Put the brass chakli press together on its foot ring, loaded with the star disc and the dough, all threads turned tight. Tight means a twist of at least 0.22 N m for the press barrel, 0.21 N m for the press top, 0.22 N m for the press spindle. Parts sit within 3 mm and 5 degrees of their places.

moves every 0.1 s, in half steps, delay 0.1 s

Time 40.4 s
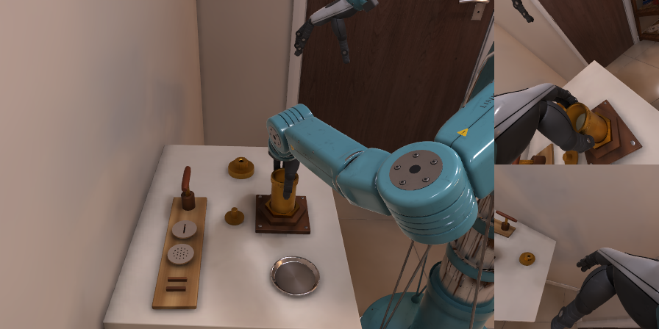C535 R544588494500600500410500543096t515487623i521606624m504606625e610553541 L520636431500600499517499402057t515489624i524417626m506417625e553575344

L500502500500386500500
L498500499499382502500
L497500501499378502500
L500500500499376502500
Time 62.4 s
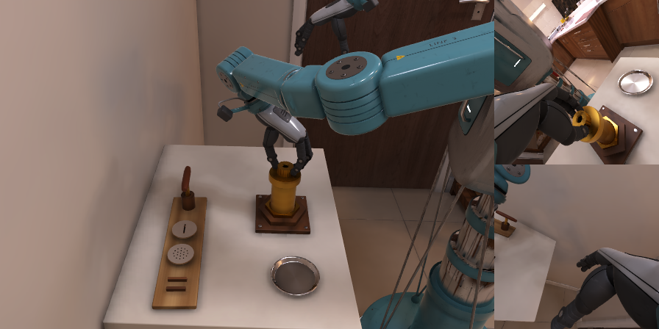C535 R544588494500600500410500543096t515487623i521606624m504606625e609553541 L519626432501600501407500536024t515471624i525431625m507432625e536562389

L503502497497494501500t500502500i500499500m500499500
L502502494498448499500t500502500i500499500m500498500e496504468
L502502496500410500500t500503500i500497500m500497500
L502502496500388500500t501502500i500498500m500498500
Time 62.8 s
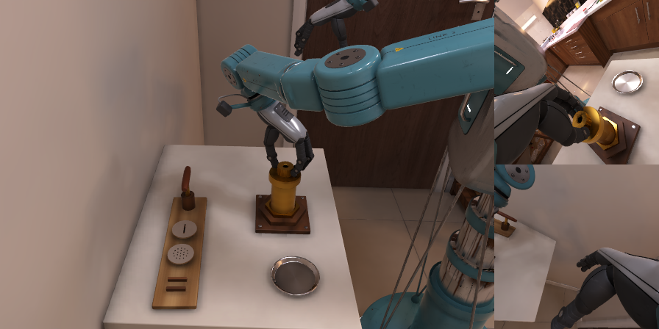C535 R544589494500600500410500543096t515487623i521606624m504606625e610554541 L520626431501600501406500535029t515474624i525429625m506431625e536561389

L503500499500382500500i500501500
L503500499501380498500t500502500i500501500
L502500501501380498500t500502500i499501500
L503500499501382498500
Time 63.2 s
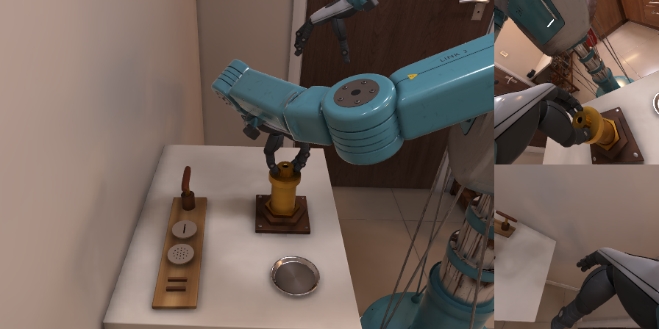C535 R544588494500600500410500543096t515487623i521606624m504606625e610554541 L519626431499600501411500455032t515476624i525429625m506429625e538565369

L503500499500382500500
L502500501502390501500m500499500
L502498501503400499500e528484431
L504500502503408499500e529500451
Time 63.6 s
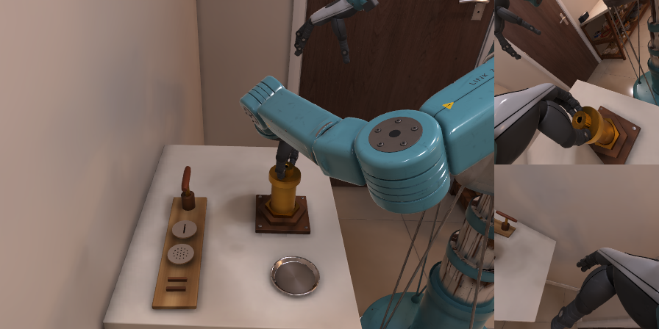C535 R544588494500600500410500543096t515487623i521606624m504606625e610554541 L519626431499600499472499404034t515478624i524429625m506429625e544565348

L503500503502410501500e541536469
L503500503502406501500i500499500e555574488
L500498500500398500500e561592510
L498500499500388500500
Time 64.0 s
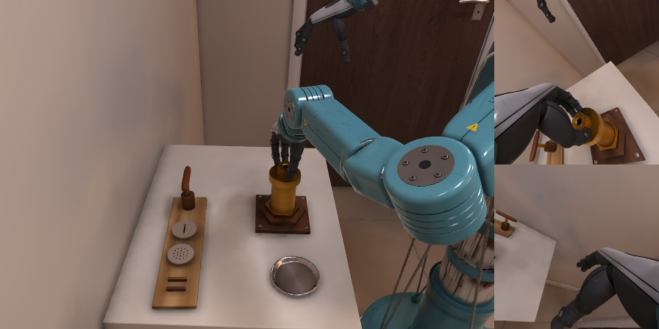C535 R544588494500600500410500543096t515487623i521606624m504606625e610553541 L520626431499600500537500407034t515478624i524428625m506428625e552572341

L498500499499382502500
L497500501499380502500
L500500500499380502500
L500500500500380500500i500501500m500501500
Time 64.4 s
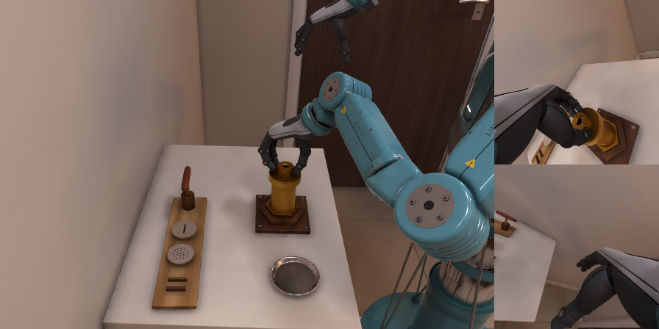C535 R544588494500600500410500543096t515487623i521606624m504606625e610553541 L520626431500600500593500463035t515478624i524428625m506428625e561589352

L502500501498400499500t500501500i500506500m500507500
L504500502496428498500t500500501i500505500m500505500
L502500501497460501500t501491499i499504499m500503499
L502500501497484501500t500497500i500502500m501500500
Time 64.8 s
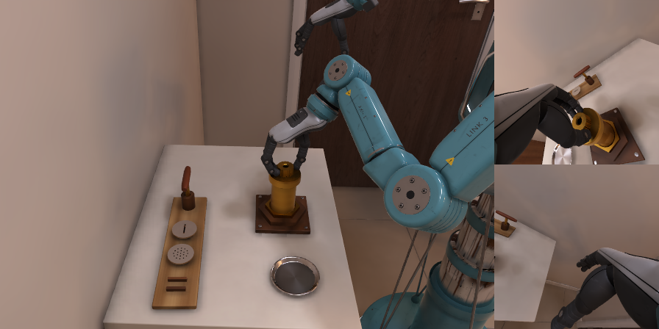C535 R544588494500600500410500543096t515487623i521606624m504606625e610553541 L520626431500600500595500532031t515479624i524432625m506432625e566598372

Lt500501500i500504500
Lt500494499i500502500m500503499
Lt501481495i499507498m499509497
L500502500501508498500t503473491i498511496m499512495
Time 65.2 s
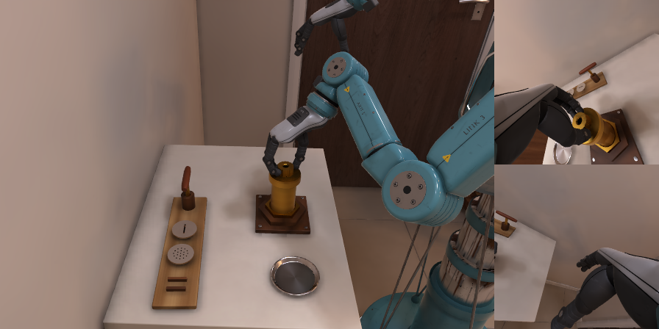C535 R544588494500600500410500543096t515487623i521606624m504606625e610553541 L520626431499600499592501539029t515477624i524434625m507432625e566598375

L500500500501532498500t503475492e492490462
L498500499500562500500t502479494i499510497m499510496
L498500499500588500500t502478494i499512497m499511497
L500500500500606500500t502474491i499513496m500512496
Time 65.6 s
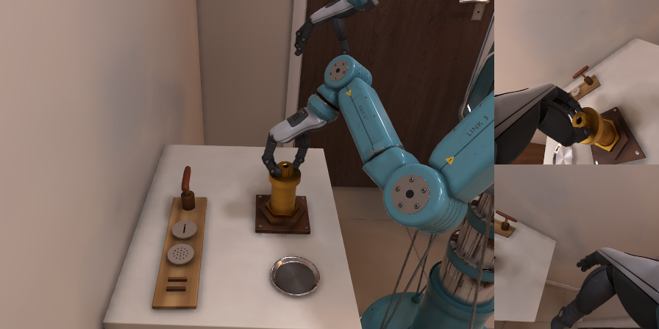C535 R544588494500600500410500543096t515487623i521606624m504606625e610553541 L520626431500600499598501518025t516474624i523434625m506434624e564596368

L499500502500614500500t502471490i498514496m500513496e475440393
L500502500501614498500m500512495
L500502500501614498500
L502502501501612498500t502470489
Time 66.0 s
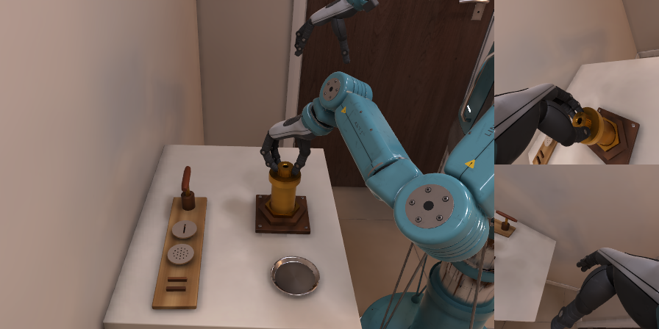C535 R544589494500600500410500543096t515487623i521606624m504606625e610554541 L520626431499600499583500444024t516474624i524434625m506435625e560585347

L502502501503606499500e454424475
L500502500503600499500e450428497
L498502499501594498500
L500502500500594500500
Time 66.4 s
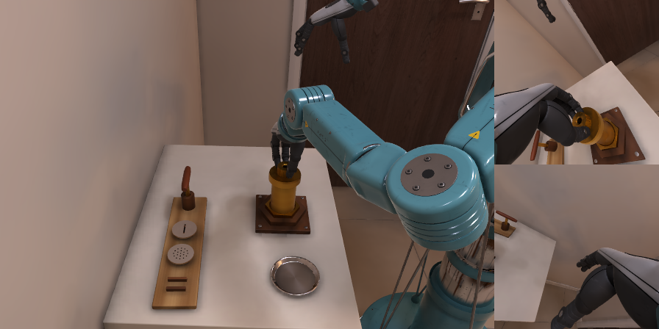C535 R544588494500600500410500543096t515487623i521606624m504606625e609554541 L520626431499600500521500402024t516474624i523434625m506435625e551570341

L499500502500598500500t501471490i498515495
L499500502501606498500
L499500502500612500500
L502500501500616500500
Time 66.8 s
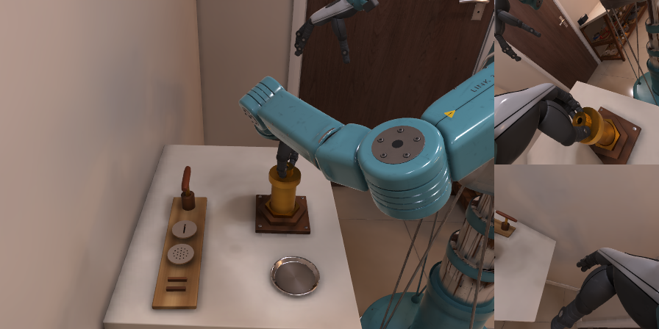C535 R544588494500600500410500543096t515487623i521606624m504606625e610554541 L520626431500600501453501412024t517473624i523434625m506435625e544569352

L502500501500616500500
L500500500498616499500e474478612
L500500500497614501500t500471489
L500500500497614501500
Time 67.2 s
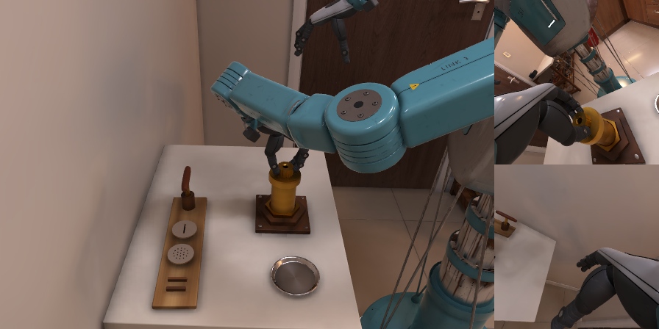C535 R544589494500600500410500543096t515487623i521606624m504606625e609554541 L520626431501600502403501474024t517473624i523434625m506435625e538567374

L500500500497604501500t499484496i499508498m500507498e495470576
L500500500499580502500t500499500i500501500m500501500e490466550
L500500500500544500500t500501500i500499500m500499500
L500500500500506500500t501501500i500499500m500499500
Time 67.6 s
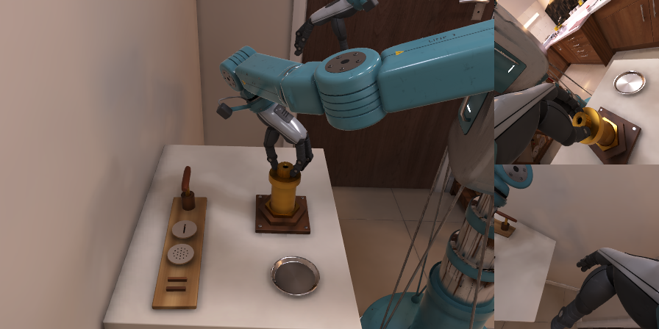C535 R544588494500600500410500543096t515487623i521606624m504606625e609553541 L520626431501600501410500543025t516474624i524433625m506434625e536561390

L500502500500466500500t500501500i500498500m500498500
L500502500500422500500t500502500i500498500m500498500
L501500498500394500500t500504500i500496500m500496500
L501500498500384500500i500497500m500497500
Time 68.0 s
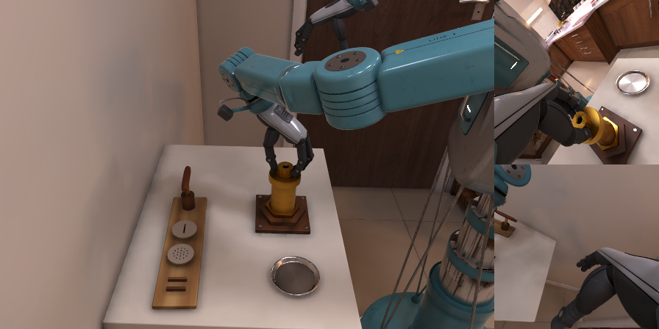C535 R544588494500600500410500543096t515487623i521606624m504606625e610554541 L520626431501600501403500524030t516477624i524431625m506432625e536561386

L500500500500382500500i500499500
L500500500500382500500t499500500
L500500500501382498500e530504385
L501500498502382501500t499499500m501499500
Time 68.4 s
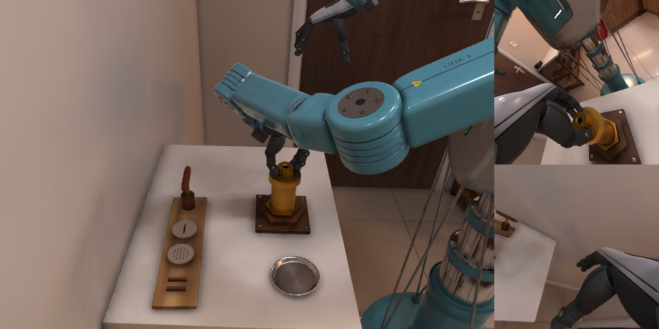C535 R544588494500600500410500543096t515487623i521606624m504606625e610554541 L520626431499600500417499444036t516480624i524428625m506429625e539566365

L501500498502386501500
L502498501502396501500
L501498503503406499500
L503500503503410499500e536524460
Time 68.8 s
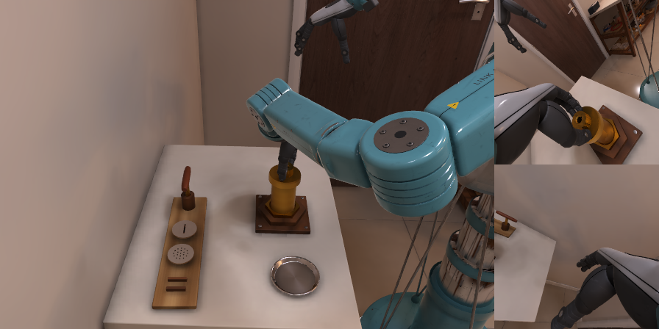C535 R544588494500600500410500543096t515487623i521606624m504606625e610553541 L519626431499600499483499401035t515479624i524428625m507428625e545564346

L503500503503408499500e550562479
L502500501502402501500e562590501
L498500499499392502500
L496500498499382502500
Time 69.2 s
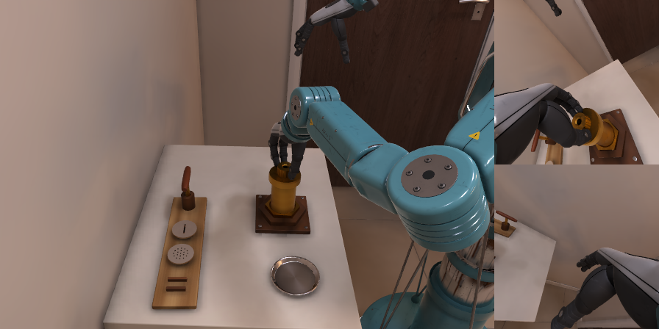C535 R544588494500600500410500543096t515487623i521606624m504606625e610554541 L520626431500600500547500412035t515479624i524428625m507428625e554575341

L496498500499380502500
L498500499500380500500
L500502500498380499500
L502502501497390501500t500495500i500505500m500505500
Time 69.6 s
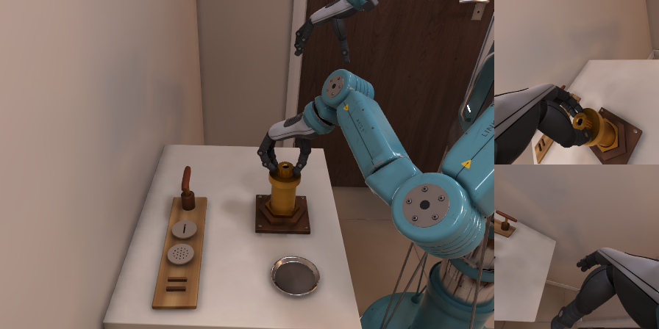C535 R544588494500600500410500543096t515487623i521606624m504606625e610553541 L519626431500600500597500475035t515479624i524428625m507428625e562590354

L503500503497416501500t500490500
L502500501498448499500t500495500i500505500m500505500
L502500501498476499500t500501500i500505500m500505500
Lt502491498i500505499m499505499
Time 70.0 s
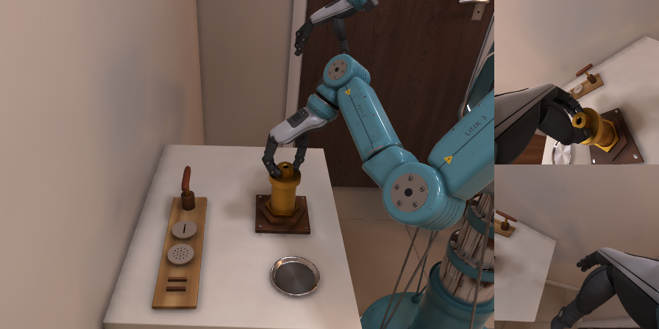C535 R544588494500600500410500543096t515487623i521606624m504606625e610553541 L520626431500600500593500536028t514475625i524432626m507432626e565598373

Lt503478493i499509497m499509496
Lt505467488i498514495m499513494
Lt505468488
L497498501500522500500i497516495m500514494
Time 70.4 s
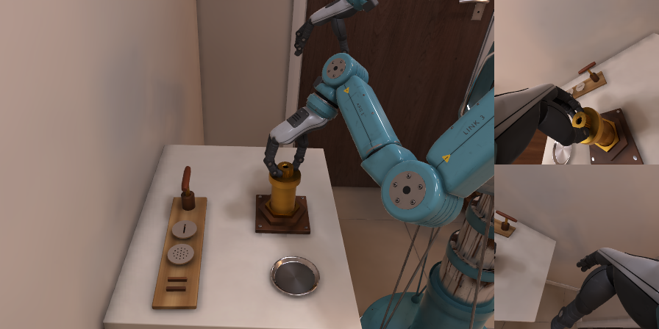C535 R544588494500600500410500543096t515487623i521606624m504606625e610554541 L520626431500600499592500539024t514473624i524434625m506434625e565598374

L497498501500550500500
L498500499500578500500
L500500500500600500500e479458397
L499500502500612500500
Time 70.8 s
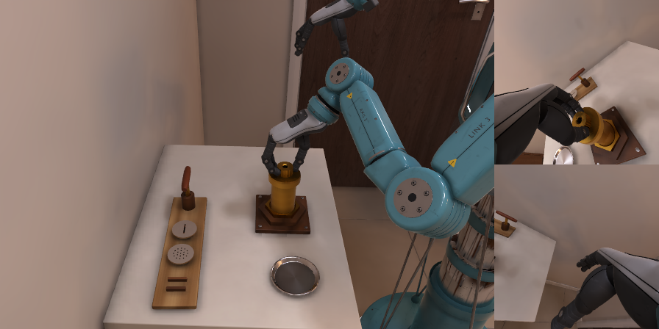C535 R544588494500600500410500543096t515487623i521606624m504606625e610553541 L520626431500600499600500509024t515473624i524434625m507434625e564596365

L499500502500616500500
L499500502501616498500
L500500500501614498500
L502500501503608499500e460428466
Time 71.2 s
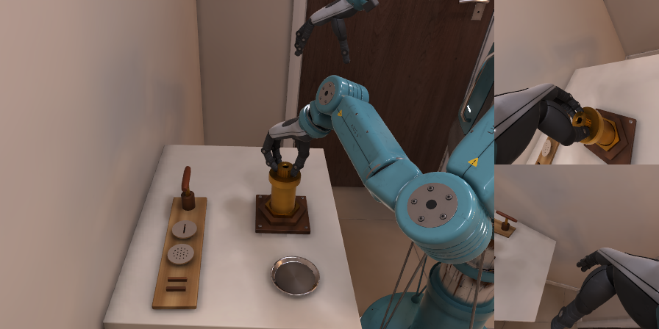C535 R544588494500600500410500543096t515487623i521606624m504606625e610554541 L520626431499600499575500434024t515473624i524434625m507434625e559583345

L500500500503600499500
L500500500501596498500
L499500502500596500500
L501500503500600500500
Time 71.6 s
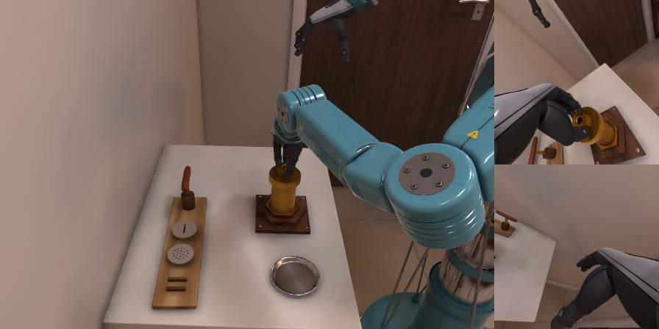C535 R544588494500600500410500543096t515487623i521606624m504606625e609554541 L520626431499600500511500401024t515473624i524434625m507434625e551571342

L502500501500606500500
L502500501501612498500
L502500501500616500500
L502500501500616500500e463478608
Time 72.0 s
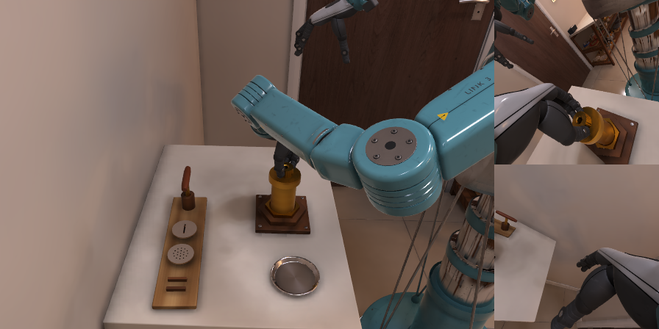C535 R544588494500600500410500543096t515487623i521606624m504606625e609554541 L519626431500600501441500419024t516473624i524434625m507434625e544571357

L502500501500614500500
L502500501500614500500t502469489
L500500500499614502500
L500498500499608502500t501478493i499512496m499509496e490466578
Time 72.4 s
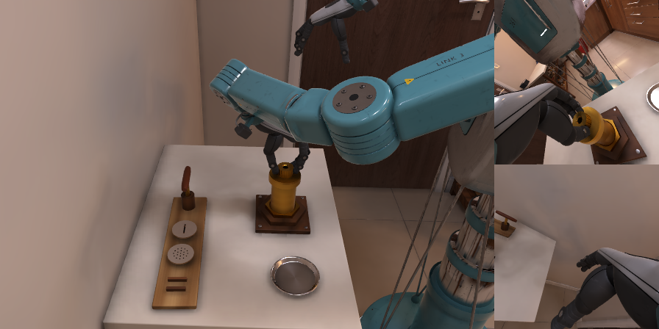C535 R544588494500600500410500543096t515487623i521606624m504606625e609554541 L520626431501600501401501488024t516473624i524434625m507435625e538567379

L500498500499586502500t500494498i500503499m500503499e492464553
L501500498499556502500t500501500i500499500m500499500e492470529
L501498498500518500500t500501500i499499500m500499500
L498500499500480500500t500501500i499498500m500498500
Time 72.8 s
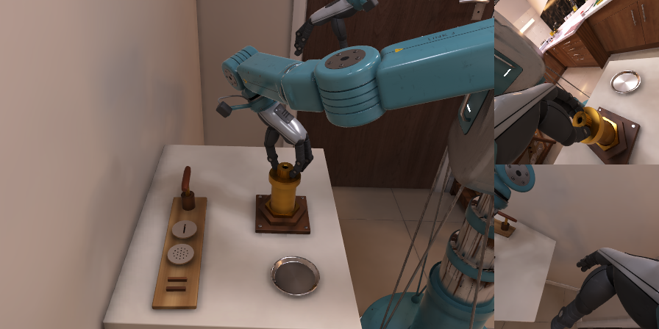C535 R544588494500600500410500543096t515487623i521606624m504606625e610553541 L520626431501600501412501547026t516474624i524432625m506434625e536560391

L498502499500434500500t500501500i500498500m500498500
L501502498499400502500t500505500i500495500m500495500
L501500498500384500500e502516404
L501500498500382500500t500502500i500498500m500498500
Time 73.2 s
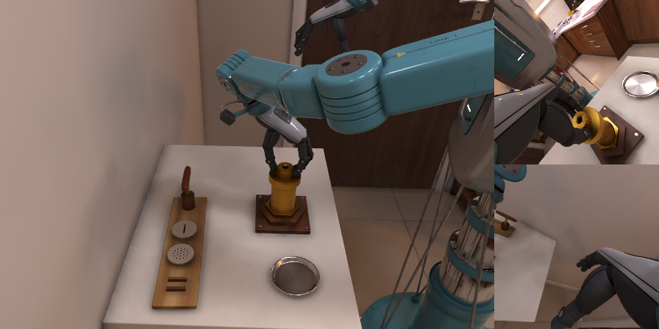C535 R544589494500600500410500543096t515487623i521606624m504606625e610553541 L520627431500600501401500511032t516477624i524429626m506430625e536562384

L500500500500382500500i500501500
L500500500502380501500i500501500
L500498500502380501500
L500498500503384499500
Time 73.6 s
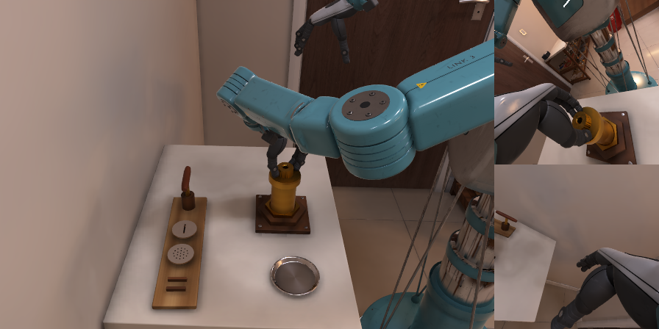C535 R544588494500600500410500543096t515487623i521606624m504606625e610553541 L520627431499600500426499433036t516479624i524428626m506428625e539565361

L500498500503394499500
L502500501502402501500
L504500502502408501500e531510455
L503500503504410502500e542544472
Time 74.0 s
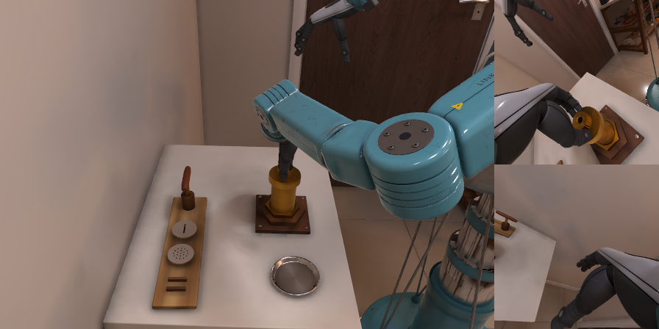C535 R544588494500600500410500543096t515487623i521606624m504606625e610553541 L519627431499600499494499400036t516479624i524428626m506428625e546564344

L501500503502410501500e555578492
L500500500500400500500e559590515
L498500499500386500500
L496500498499380502500
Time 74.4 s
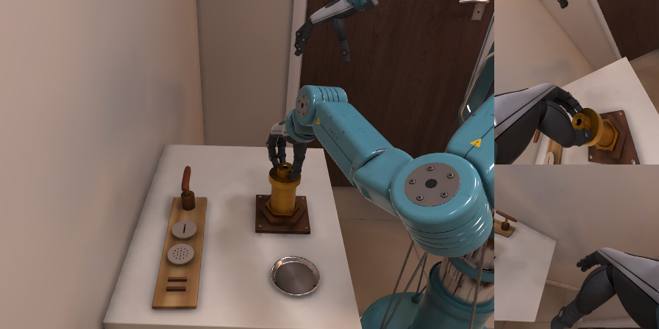C535 R544588494500600500410500543096t515487623i521606624m504606625e610553541 L520627431500600500556500417036t516479624i524428626m506428625e556577342

L497500501499380502500
L499500502499380502500
L500500500498384499500t500498500i500503500m500502500
L502500501498406499500t500492500i500506500m500505500e511532600
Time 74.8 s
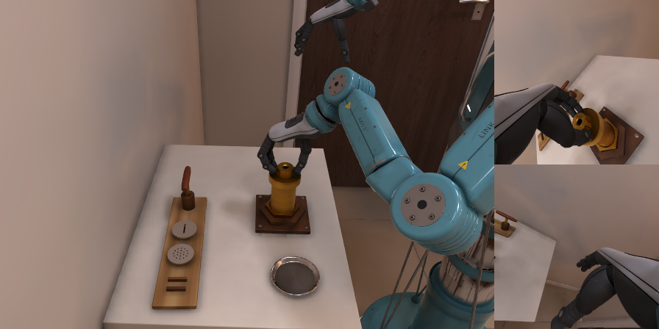C535 R544588494500600500410500543096t515487623i521606624m504606625e610553541 L519626431499600500599501488036t516479624i524428626m506428625e563592358

L502500501497434501500t500490500m500505500
L502500501497464501500t500501500i500506500m500505500
Lt501498500i500501500m500501500
Lt502488497i499506498m500505498
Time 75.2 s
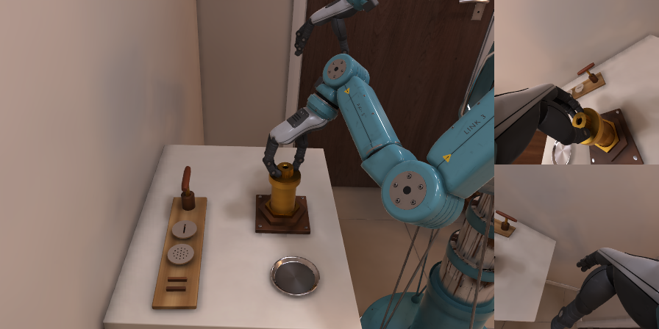C535 R544588494500600500410500543096t515487623i521606624m504606625e610553541 L520626431499600500592501538028t514476625i524433626m506432626e565597373

Lt503475493i499510497m500509496
Lm500510496
L500500500500512500500t503476493i498511497
L500500500500538500500t504477493m499510496
